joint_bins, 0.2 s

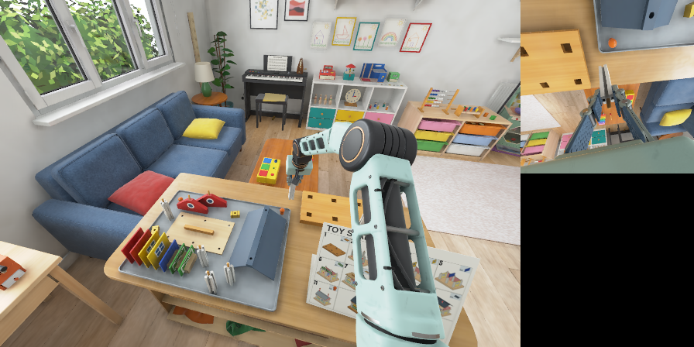R joints -3 56 17 73 -26 31 19, 734 164 177, 39 9 -92, -20 98 1, 23. Torso joints 442. Base. Camera 3 154 809, 75 17 -63, 22 -98 0

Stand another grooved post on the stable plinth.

144 129 132 125 127 130 119 26 128 128 128 128
